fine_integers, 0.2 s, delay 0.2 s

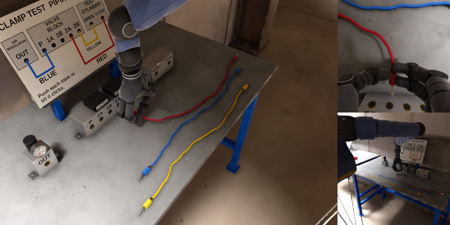R 799 -127 48, -1 0 -100, 3 100 0, 4, tips 0 -17 159, 15 8 161, -15 12 160. Base. Camera 311 398 807, 38 -57 -73, -83 -55 -1
79889,-12690,4771,-495,-31300,33,434,0,-1665,15872,1517,792,16115,-1517,1246,16045,0,0,0

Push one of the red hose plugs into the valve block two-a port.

81667,-12832,3835,-662,-31366,28,0,0,-361,15180,1517,-316,15434,-1517,244,15444,8,10,1
